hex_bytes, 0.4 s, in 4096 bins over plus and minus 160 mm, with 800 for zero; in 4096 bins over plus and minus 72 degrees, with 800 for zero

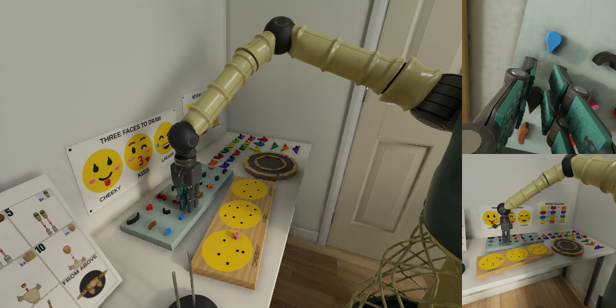R -135 458 585, -1 100 0, -92 -1 39, 17. Base. Camera 510, 0 43 90, 100 0 0

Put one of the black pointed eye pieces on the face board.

9216506CA7FF7FB591EB0800800800
